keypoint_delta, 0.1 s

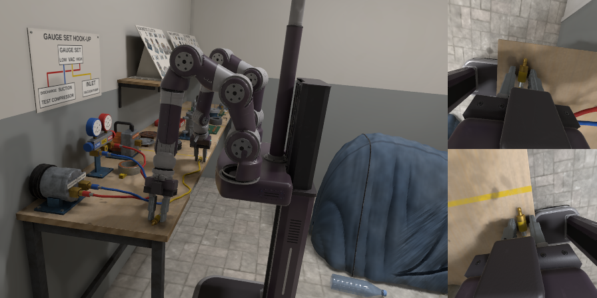R -70 530 1422, 4 97 25, 99 -1 -12, 30. L -167 529 860, -5 95 -30, -98 1 19, 30. Base. Camera 1347, 3 32 95, 100 -8 0

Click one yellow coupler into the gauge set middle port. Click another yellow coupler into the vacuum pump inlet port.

R501501500499500500499501500 L501501500498500500498501500 B500500500
